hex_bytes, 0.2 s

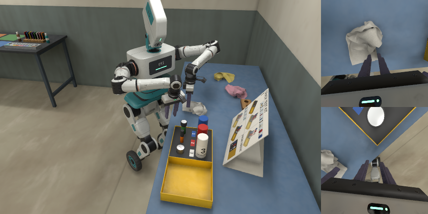R 50 796 1064, -8 98 19, -91 0 -42, 43. L 178 827 1228, -2 100 1, -15 0 -99, 25. Base. Camera 888, -1 57 82, 100 1 0

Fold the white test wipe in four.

800800800800800800A9877D83D8708058237B8CE7800800800
